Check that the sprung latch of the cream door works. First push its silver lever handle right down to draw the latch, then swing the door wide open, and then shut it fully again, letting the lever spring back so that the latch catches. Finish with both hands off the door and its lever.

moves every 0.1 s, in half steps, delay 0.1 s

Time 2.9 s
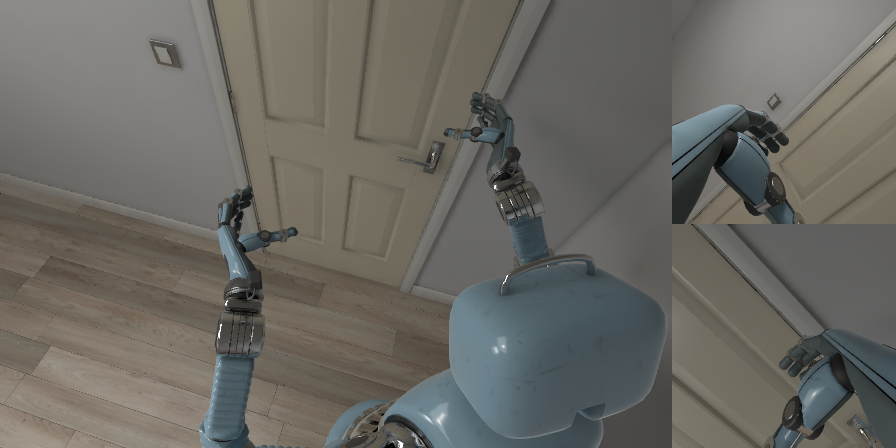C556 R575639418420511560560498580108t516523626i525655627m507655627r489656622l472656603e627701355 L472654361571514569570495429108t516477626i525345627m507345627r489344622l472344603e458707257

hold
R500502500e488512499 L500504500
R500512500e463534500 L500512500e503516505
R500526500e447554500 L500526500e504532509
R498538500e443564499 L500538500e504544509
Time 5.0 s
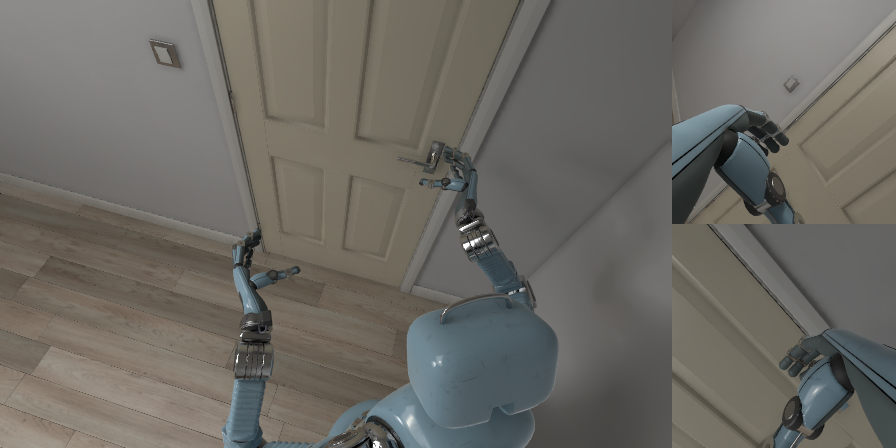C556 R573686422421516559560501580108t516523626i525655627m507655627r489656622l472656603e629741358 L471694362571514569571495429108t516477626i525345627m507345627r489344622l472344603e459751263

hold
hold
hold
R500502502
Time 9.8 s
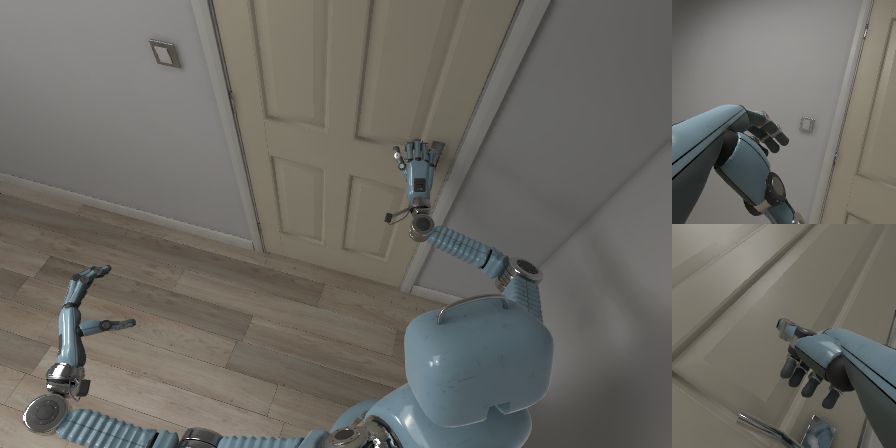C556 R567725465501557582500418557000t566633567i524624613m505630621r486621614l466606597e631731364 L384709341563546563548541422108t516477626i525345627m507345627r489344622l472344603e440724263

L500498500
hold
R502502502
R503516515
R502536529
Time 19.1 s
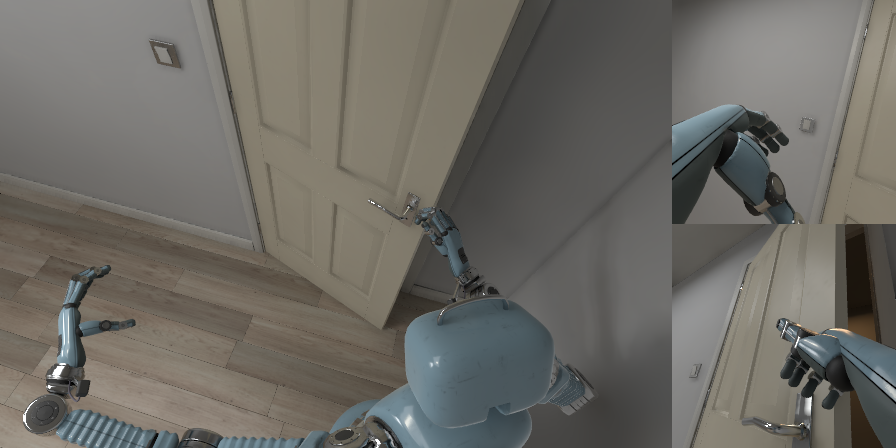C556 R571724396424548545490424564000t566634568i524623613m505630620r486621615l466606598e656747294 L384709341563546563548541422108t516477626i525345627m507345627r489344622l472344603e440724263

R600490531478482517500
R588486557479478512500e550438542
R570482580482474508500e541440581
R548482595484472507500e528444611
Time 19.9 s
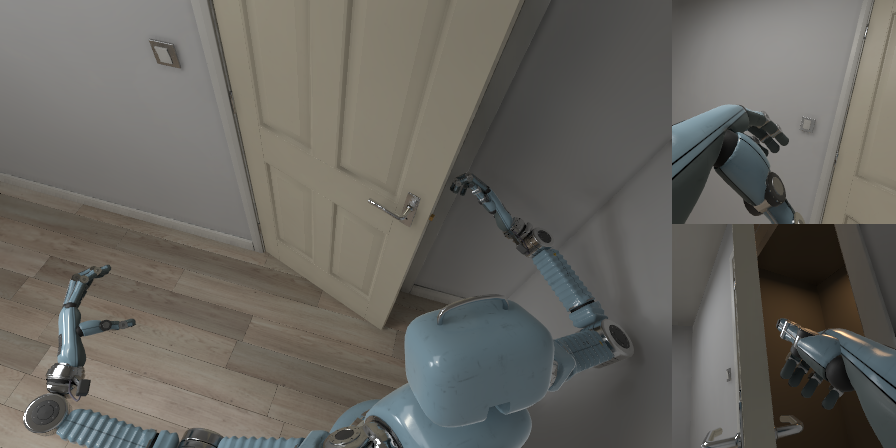C556 R594716426409542494467439572000t566634568i524623613m505630620r486621615l466606598e665723332 L384709341562546563548541422108t516477626i525345627m507345627r489344622l472344603e440724263

R458482558492470500500 L500500498
R452482532490472500500
R452486505490478500500
R456490488492484498500
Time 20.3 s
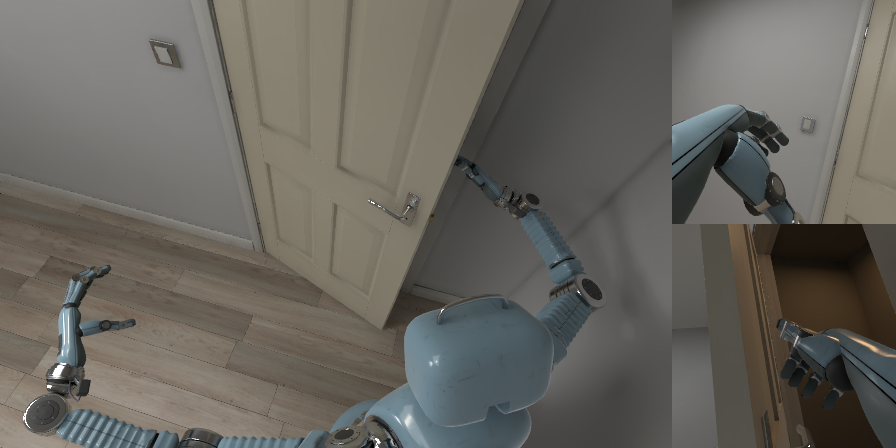C556 R585713433413540472453444568000t566634568i524623613m505630620r486621615l466606598e655718351 L384709341562546563548541422108t516477626i525345627m507345627r489344622l472344603e440724263

R464494479494490499500
R475496482496494501500
R490498491
hold
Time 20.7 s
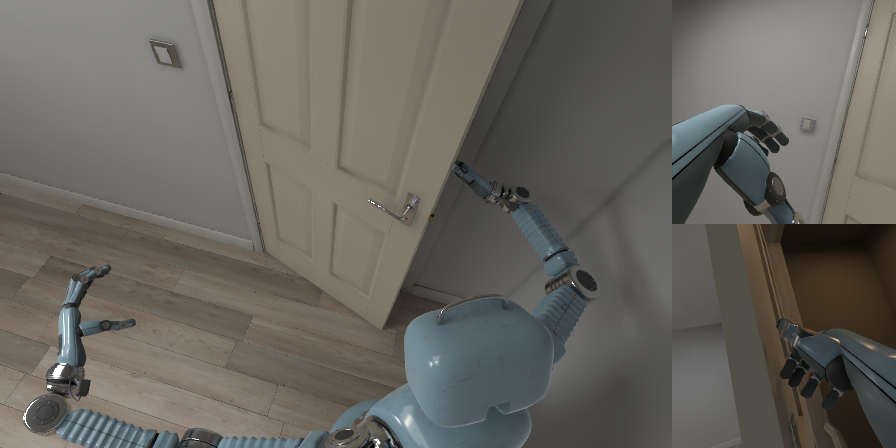C556 R578711429415539464448447566000t566634568i524623613m505630620r486621615l466606598e655717351 L384709341563546563548541422108t516477626i525345627m507345627r489344622l472344603e440724263

hold
R496498491502498498500
R492496480502492498500 L500498500
R481496465504486499500e501502494
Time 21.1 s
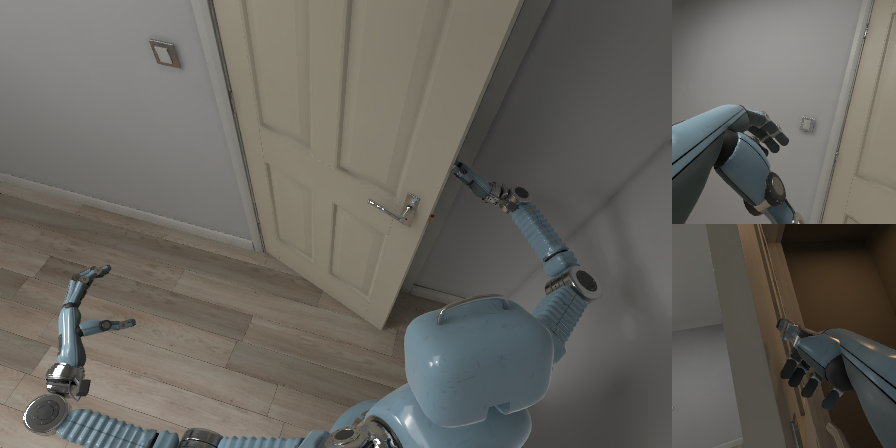C556 R578711428416540464447446565000t566634568i524623613m505630620r486621615l466606598e655717351 L384709341563546563548541422108t516477626i525345627m507345627r489344622l472344603e440724263

R472494453509484498500e498510498
R460494440511478496500i501500500e498506498
R450496431513474497500
R440498423515472499500
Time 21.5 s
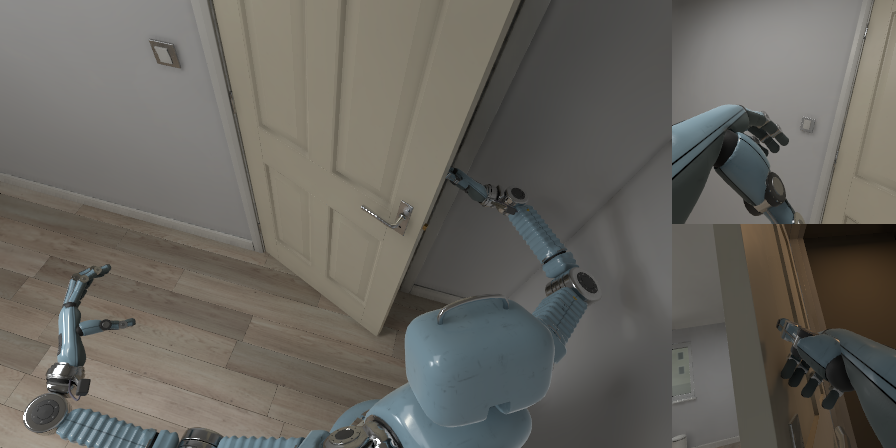C556 R570711415424545453436443551000t566634568i524624612m505630620r486621615l466606598e655718351 L384708341563546563548541422108t516477626i525345627m507345627r489344622l472344603e440724263

R434498419515472499500
R430500418517472498500
R430502422516474500500
R427502426515476499500
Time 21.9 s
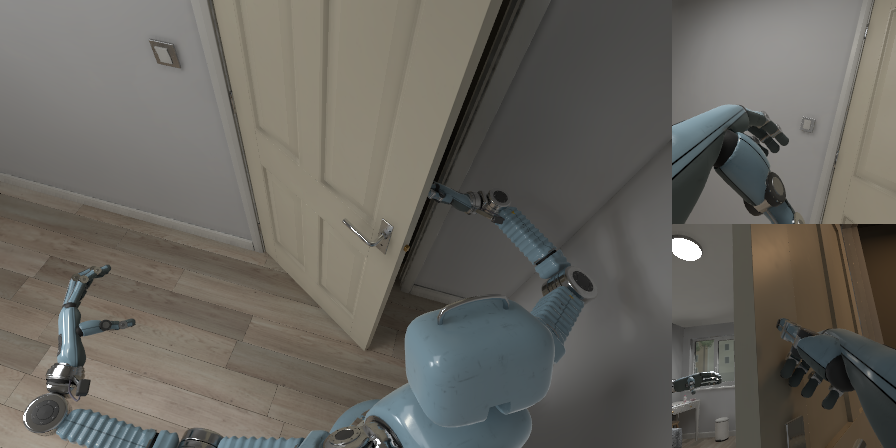C556 R557711399433551445427440533000t566634568i525624613m505630620r486621615l466606598e652720353 L384709341563546563548541422108t516477626i525345627m507345627r489344622l472344603e440724263

R423502431515476499500
R421502435516478502500e461522528 L500500498
R418502438518480502500m500499500e454524530
R413502441516482502500
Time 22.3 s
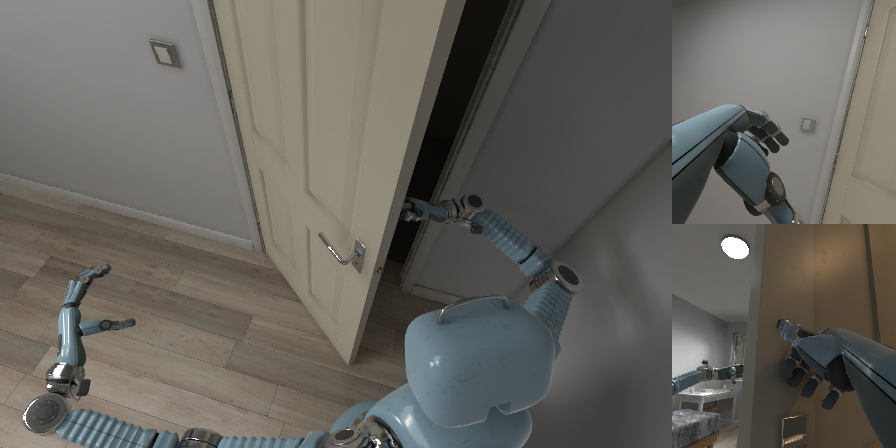C556 R540712384443557440424437512000t566634568i525624613m505630620r486621615l466606598e644724359 L384709341563546563548541422108t516477626i525345627m507345627r489344622l472344603e440724263

R410502446516486502500
R406500452516488504500
R405498456516488504500
R403500459516490504500m500501500
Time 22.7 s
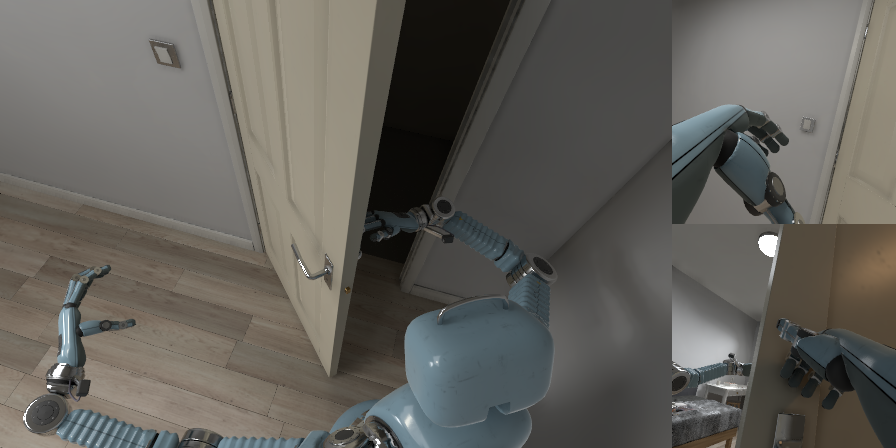C556 R521713372450563441424435495000t566634568i525624613m505628620r486621615l466606598e630726368 L384709341562546563548541422108t516477626i525345627m507345627r489344622l472344603e440724263

R402500461516494504500e419510533
R399498465516496504500
R398498469516498504500
R398498470516500504500
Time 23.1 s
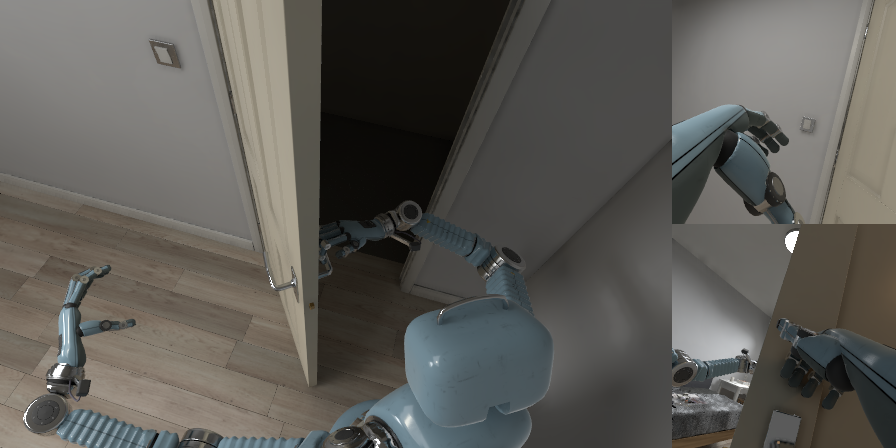C556 R499713364452569446426435482000t566634568i525624613m505629620r486621615l466606598e612726374 L384709341563546563548541422108t516477626i525345627m507345627r489344622l472344603e440724263

R400498473516500504500
R399498477516502504500
R396498480516506504500e410488506
R395498482516508504500
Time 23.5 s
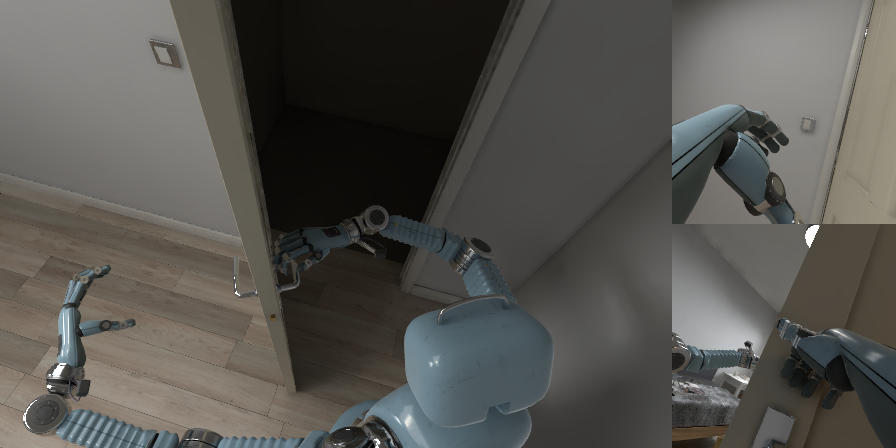C556 R477713358451574454428436474000t566634568i525624613m505629620r486621615l466606598e592723378 L384709341562546563548541422108t516477626i525345627m507345627r489344622l472344603e440724263

R394498486516510504500
R394496488516512504500
R395496492516512504500
R400498496514514503500
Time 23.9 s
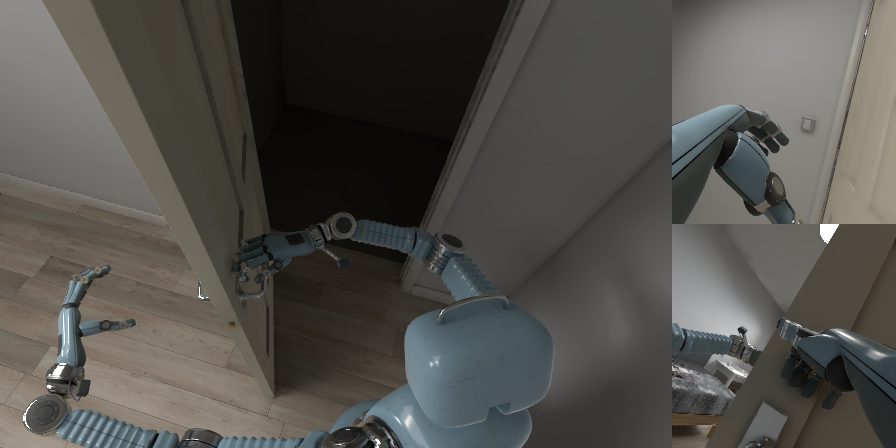C556 R451713354447578467428438470000t566634568i525624613m505629620r486621615l466606598e573718376 L384709341562546563548541422108t516477626i525345627m507345627r489344622l472344603e440724263

R406498499514516501500
R416496501514516501500
R423496503512516503500
R429498504510516502500
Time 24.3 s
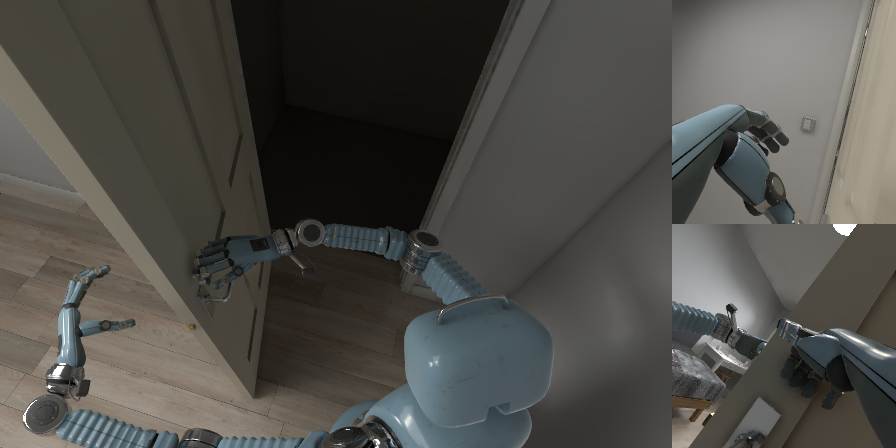C556 R434713354444580478425440471000t566634568i525624613m505629620r486621615l466606598e558711372 L384709341563546563548541422108t516477626i525345627m507345627r489344622l472344603e440724263

R435498508510516500500
R443498507510516500500
R451498507508514502500
R459498509506512501500
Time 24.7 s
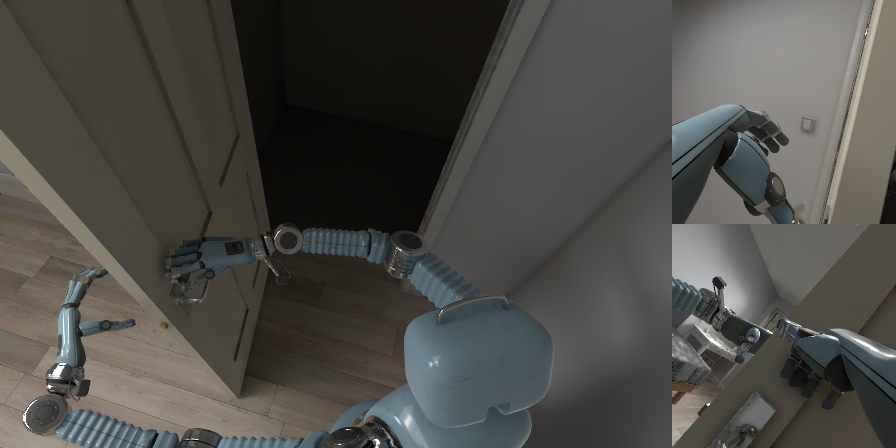C556 R420713355443581490423442474000t566634568i525624613m505629620r486621615l466606598e547705367 L384709341563546563548541422108t516477626i525345627m507345627r489344622l472344603e440724263

R465500508506512499500
R472498508506510501500
R478498505504508501500
R485498503
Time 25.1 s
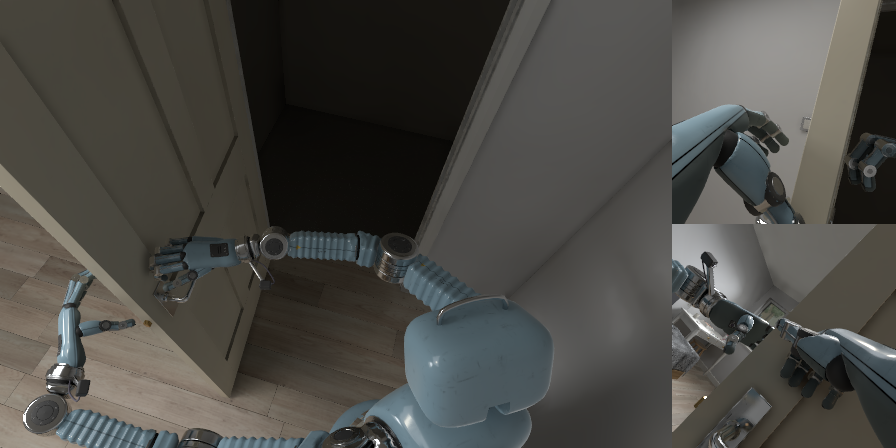C556 R412713356442581498421443478000t566634568i525624613m505629620r486621615l466606598e542702363 L384709341563546563548541422108t516477626i525345627m507345627r489344622l472344603e440724263

R491498502502502500500
hold
hold
L502498500
